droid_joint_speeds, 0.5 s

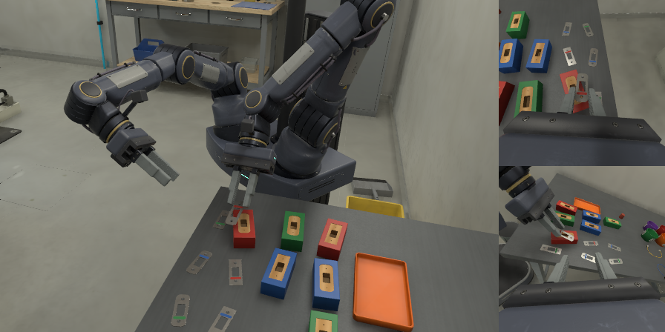R joints -33 78 -20 23 58 92 61, 526 246 142, -41 73 -55, 66 66 37, 50. L joints 13 3 17 139 84 -42 108, 392 311 69, 55 39 -74, 53 -84 -5, 24. Torso joints 442. Camera 857 903 578, -55 -67 -49, -79 61 5

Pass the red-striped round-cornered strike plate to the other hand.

[0.00, 0.00, 0.00, 0.01, 0.00, 0.00, 0.00, 0.54, -0.30, 0.27, 0.18, 0.00, 0.31, -0.72, 0.78, 0.81, 0.000]
